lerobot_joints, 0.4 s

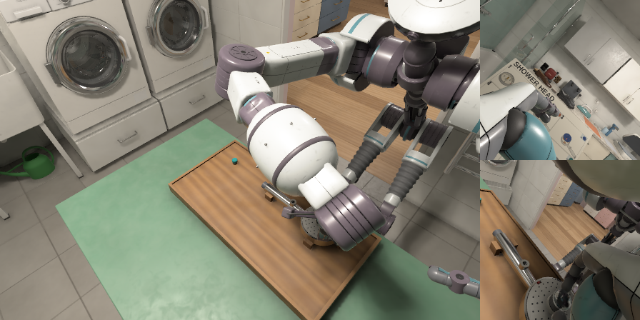R joints 137 13 -99 89 132 -110 -128, 610 56 77, -5 -2 -100, -90 -44 5, 18, tips 24 32 133, 26 86 135, 9 54 93. L joints 64 32 14 122 56 -69 75, 757 311 277, 49 -85 -19, -87 -49 -7, 119, tips 21 13 152, 30 -130 154, 6 -130 154. Torso joints 289. Camera 1011 208 701, -46 -52 -71, -72 70 -5
{"right_j1.pos": 137.1, "right_j2.pos": 12.8, "right_j3.pos": -99.3, "right_j4.pos": 88.6, "right_j5.pos": 132.1, "right_j6.pos": -110.0, "right_j7.pos": -127.9, "right_grip.pos": 15, "right_thumb_x.pos": 24.2, "right_thumb_y.pos": 31.6, "right_thumb_z.pos": 133.1, "right_index_x.pos": 25.5, "right_index_y.pos": 85.6, "right_index_z.pos": 135.3, "right_middle_x.pos": 8.8, "right_middle_y.pos": 54.0, "right_middle_z.pos": 92.7, "left_j1.pos": 64.5, "left_j2.pos": 31.8, "left_j3.pos": 14.1, "left_j4.pos": 122.1, "left_j5.pos": 55.8, "left_j6.pos": -69.1, "left_j7.pos": 75.2, "left_grip.pos": 100, "left_thumb_x.pos": 21.4, "left_thumb_y.pos": 13.5, "left_thumb_z.pos": 151.9, "left_index_x.pos": 29.9, "left_index_y.pos": -129.6, "left_index_z.pos": 153.6, "left_middle_x.pos": 5.8, "left_middle_y.pos": -130.1, "left_middle_z.pos": 154.5, "t1.pos": 289.5}

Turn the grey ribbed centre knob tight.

{"right_j1.pos": 138.9, "right_j2.pos": 12.9, "right_j3.pos": -101.2, "right_j4.pos": 89.1, "right_j5.pos": 133.2, "right_j6.pos": -109.1, "right_j7.pos": -128.7, "right_grip.pos": 15, "right_thumb_x.pos": 24.3, "right_thumb_y.pos": 31.5, "right_thumb_z.pos": 133.1, "right_index_x.pos": 25.6, "right_index_y.pos": 85.1, "right_index_z.pos": 135.2, "right_middle_x.pos": 8.9, "right_middle_y.pos": 54.1, "right_middle_z.pos": 92.2, "left_j1.pos": 64.7, "left_j2.pos": 31.9, "left_j3.pos": 14.1, "left_j4.pos": 122.1, "left_j5.pos": 55.8, "left_j6.pos": -69.3, "left_j7.pos": 75.4, "left_grip.pos": 100, "left_thumb_x.pos": 21.3, "left_thumb_y.pos": 13.5, "left_thumb_z.pos": 151.9, "left_index_x.pos": 29.9, "left_index_y.pos": -129.5, "left_index_z.pos": 153.6, "left_middle_x.pos": 5.8, "left_middle_y.pos": -130.0, "left_middle_z.pos": 154.5, "t1.pos": 287.6}
